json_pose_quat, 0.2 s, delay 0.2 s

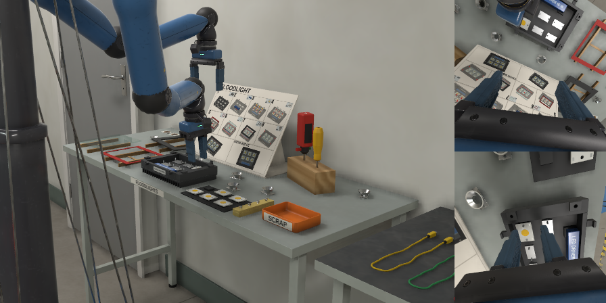R 497 -77 80, 8 -2 -100, -96 26 -8, 37. L 625 -21 292, 0 0 -100, 0 100 0, 94. Base. Camera -870 -1159 557, 79 56 -26, 58 -82 0
{"right": {"position": [0.497, -0.077, 0.080], "rotation": [0.025, -0.609, 0.792, -0.032], "gripper": 0.037}, "left": {"position": [0.625, -0.021, 0.292], "rotation": [0.001, 0.000, -1.000, 0.000], "gripper": 0.094}, "base": [0.000, 0.000, 0.000]}

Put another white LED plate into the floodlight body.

{"right": {"position": [0.410, -0.138, 0.077], "rotation": [0.005, -0.609, 0.793, -0.010], "gripper": 0.046}, "left": {"position": [0.624, -0.022, 0.292], "rotation": [0.000, 0.000, -1.000, 0.000]}}
